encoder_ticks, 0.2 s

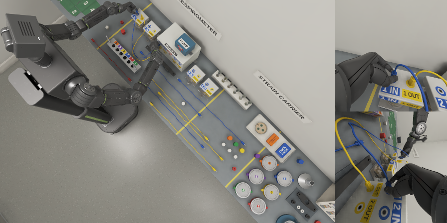R joints 30 20 -33 70 75 -41 -103, 619 -96 116, 67 11 -74, -1 99 14, 1, tips 15 30 104, 13 51 105, 6 38 53, -8 36 48, -18 35 43. L joints 28 17 -15 65 36 -33 46, 675 201 131, 37 -65 -67, -87 -50 0, 1, tips 14 -29 104, 14 -49 106, 5 -37 53, -8 -36 47, -18 -35 43. Torso joints 859. Base. Camera 227 -636 1428, 9 10 -99, 74 -67 0
2388,2281,1673,2846,2902,1580,879,1,15,30,104,13,51,105,6,38,53,-8,36,48,-18,35,43,2364,2243,1873,2788,2453,1674,2566,1,14,-29,104,14,-49,106,5,-37,53,-8,-36,47,-18,-35,43,859,0,0,2048

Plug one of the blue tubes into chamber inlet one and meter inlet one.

2388,2258,1716,2788,3008,1576,776,0,16,58,90,19,23,90,6,38,53,-8,36,47,-18,35,43,2402,2274,1821,2720,2625,1690,2422,0,16,-57,90,19,-21,91,5,-37,53,-8,-36,47,-18,-35,43,858,0,0,2048
